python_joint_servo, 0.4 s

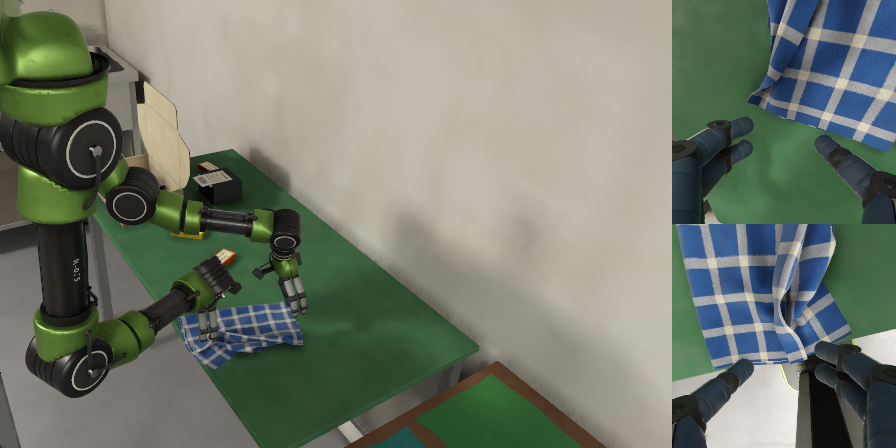R joints -23 -13 103 42 -64 115, 372 -6 80, 3 14 -99, -21 -97 -14, 54, tips 0 -36 146, 12 35 147, -12 35 147. L joints -29 30 53 -23 -83 -67, 597 -51 82, 7 -33 -94, 20 93 -31, 55, tips 0 37 146, 12 -35 147, -12 -35 146. Torso joints 813. Base. Camera -82 -1055 1071, 53 67 -52, 81 -57 9
right.servo_j([-0.406, -0.233, 1.799, 0.739, -1.121, 2.006])
right.gripper.move(0.054)
right.move_thumb(0.000, -0.036, 0.146)
right.move_index(0.012, 0.035, 0.147)
right.move_middle(-0.012, 0.035, 0.147)
left.servo_j([-0.498, 0.516, 0.925, -0.404, -1.454, -1.165])
left.gripper.move(0.055)
left.move_thumb(0.000, 0.037, 0.146)
left.move_index(0.012, -0.035, 0.147)
left.move_middle(-0.012, -0.035, 0.146)
torso.move(0.813)
base.move(0.000, 0.000, 0.000)

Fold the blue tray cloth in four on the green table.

right.servo_j([-0.568, -0.133, 1.686, 0.693, -0.978, 2.142])
right.gripper.move(0.055)
right.move_index(0.012, 0.036, 0.147)
right.move_middle(-0.012, 0.036, 0.147)
left.servo_j([-0.426, 0.502, 0.931, -0.482, -1.494, -1.300])
left.move_index(0.012, -0.036, 0.147)
